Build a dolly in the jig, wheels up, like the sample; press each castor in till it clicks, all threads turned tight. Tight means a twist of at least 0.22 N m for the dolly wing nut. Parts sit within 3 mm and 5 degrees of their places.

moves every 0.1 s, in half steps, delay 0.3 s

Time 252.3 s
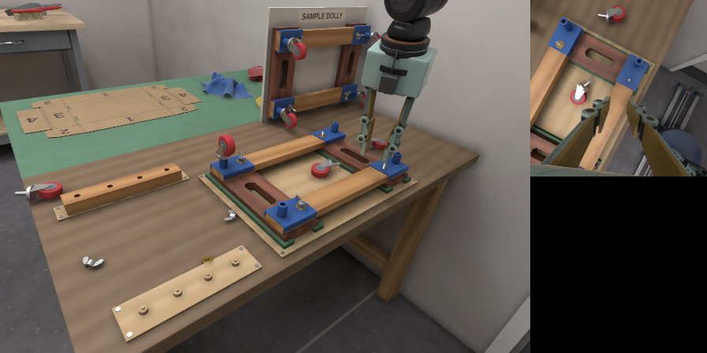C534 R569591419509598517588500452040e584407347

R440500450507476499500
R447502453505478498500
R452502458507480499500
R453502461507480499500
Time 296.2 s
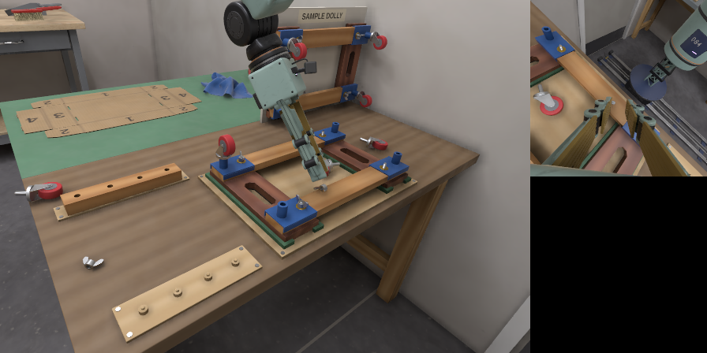C534 R535596403551580468476478406037e546448360

R482508491491450478504
R484510492494450477500
R485510490498450477503
R482508491503450477500
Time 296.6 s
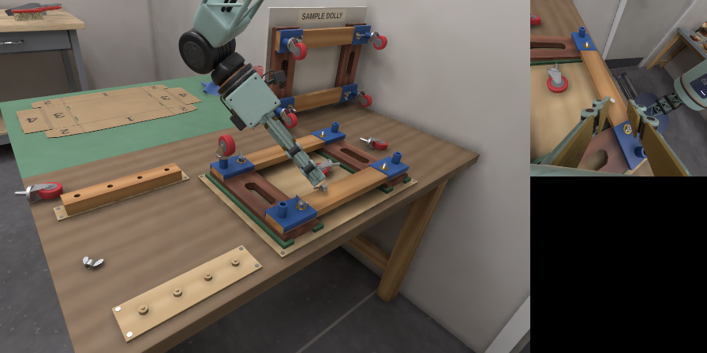C534 R531598401571568483508469405045e531457354

R480508490505450478504
R482508491506452479500
R484508492507456481500
R486508493507464486500
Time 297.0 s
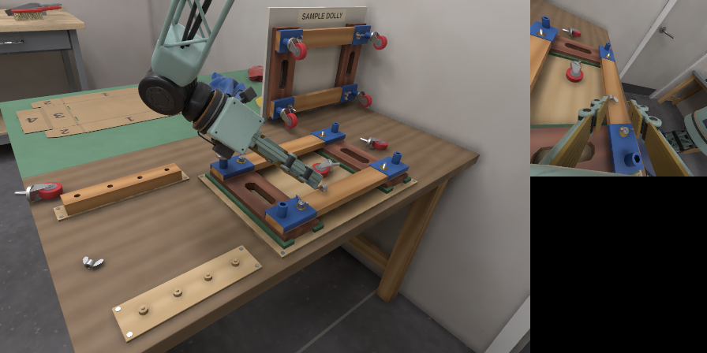C534 R527600399583553515539463415052e514463340

R492504494507474490500
R496502498
hold
hold
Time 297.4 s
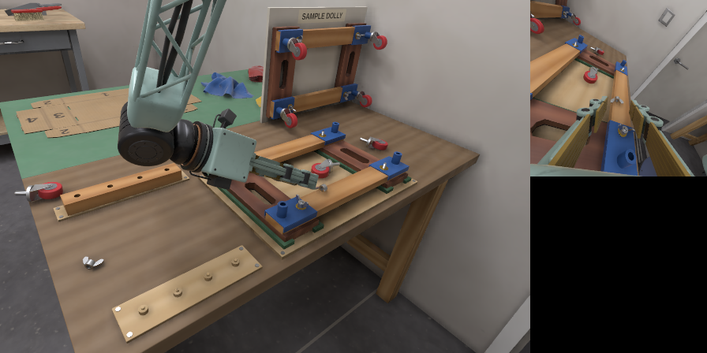C534 R524601398582543538555462425052e507464331

R501500498500500500500
hold
R502502501
R518510509500498500500
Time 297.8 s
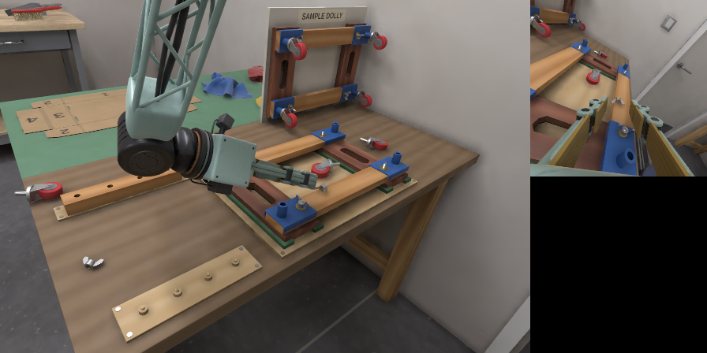C534 R524601398581542541557462427052e506464329

R536518518
R546524523500498500500
R548524524500498500500
R540520518500498500500
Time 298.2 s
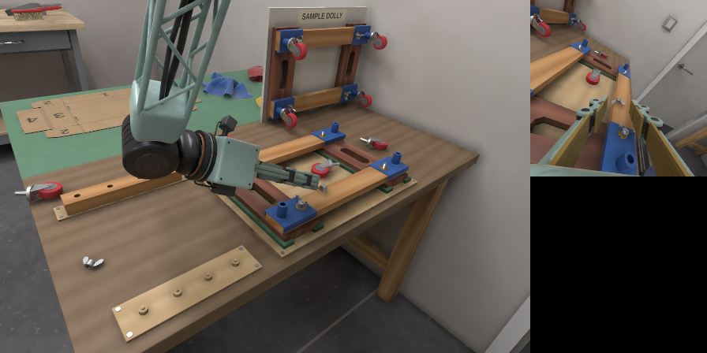C534 R528603400581542542557462427052e507464331

R525512513
R511506505
hold
hold
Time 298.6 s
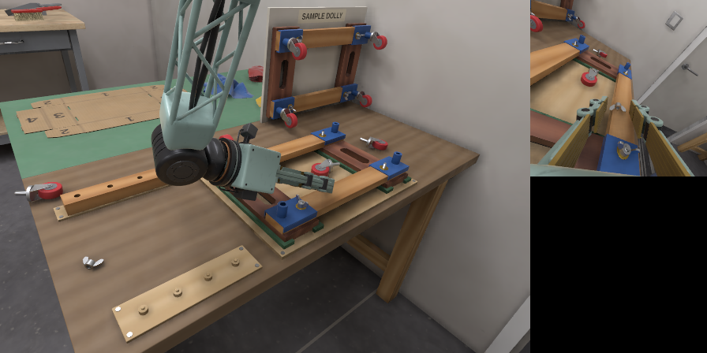C534 R536607404580542543558462428052e510466336

R500498500500500500474
hold
hold
hold
hold
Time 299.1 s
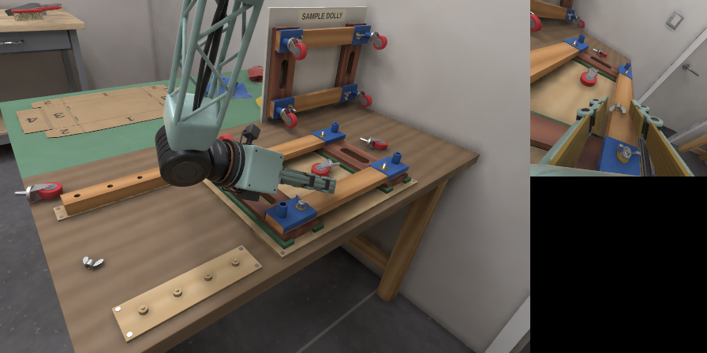C534 R537607404580542543558462428052e510466337

hold
hold
hold
R501478503497500501500
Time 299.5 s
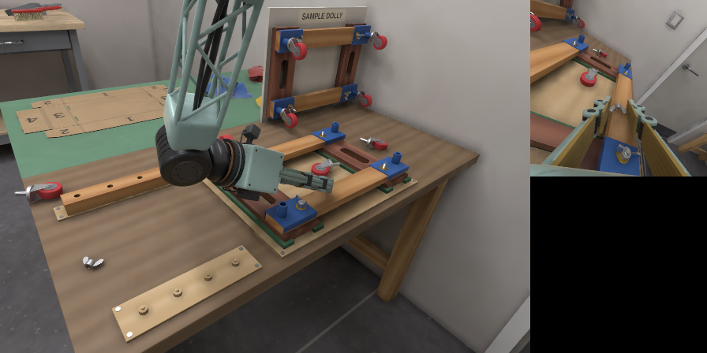C534 R537607404580542543558462428037e510466337

R503456513494500504500
R511448541482502513500
R519458573468504524500
R527476592459508533500
R528490599457508541500
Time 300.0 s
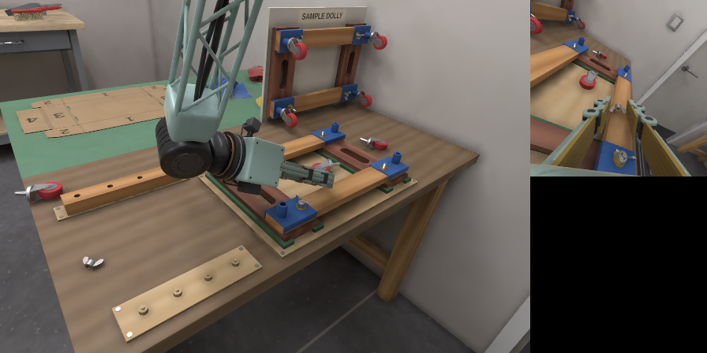C534 R537601406579545542559461430037e516457338

R526500605461508546500
R526500605467510548500
R525502602469512552500
R526502600473514554500
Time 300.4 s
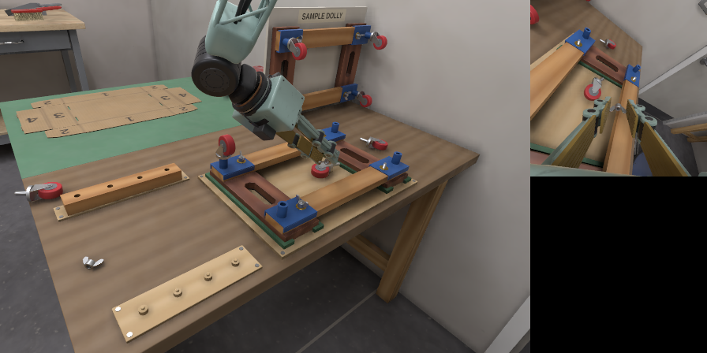C534 R542597423570568522564455438037e534447350

R527502601477516555500
R527502603478520556500
R526504605479524559500
R524506604480528562500
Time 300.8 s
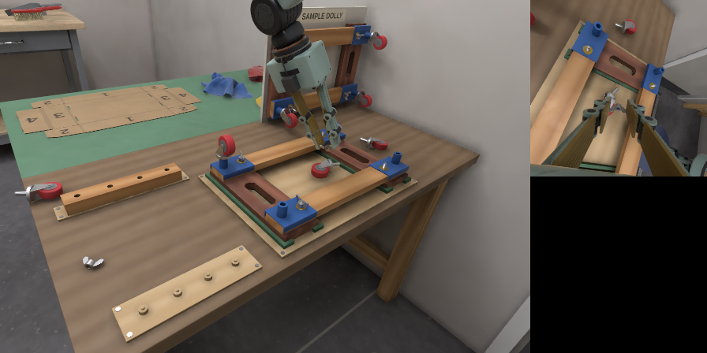C534 R548597447538592494573466441037e565449372

R526508600483530561500
R523512597488530559500
R517518573492526547500
R512522548495518531500
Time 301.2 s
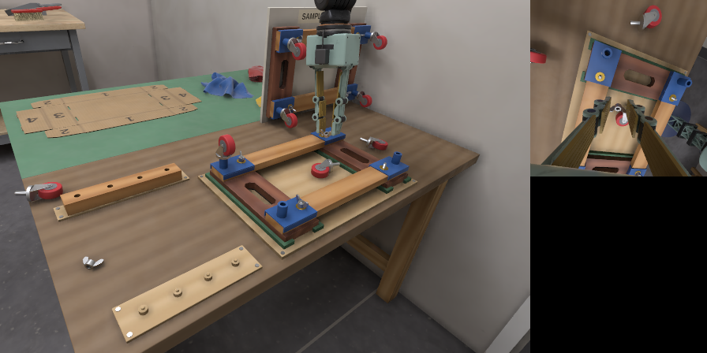C534 R553596469497597475571484431037e590466391

R504518524501510516500
hold
R498502499502502501500
R500500500
